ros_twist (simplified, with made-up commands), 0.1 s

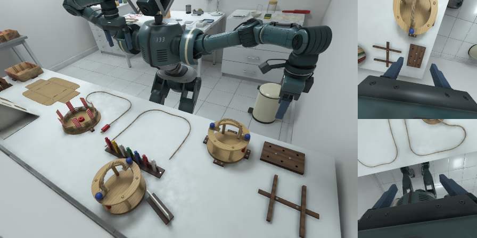R 281 -66 1105, 0 0 -100, 0 -100 0, 110. L 372 671 1024, 1 0 -100, -100 2 -1, 70. Base. Camera 893 604 1407, -61 -38 -69, -47 88 -7

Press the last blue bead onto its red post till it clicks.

finished: true
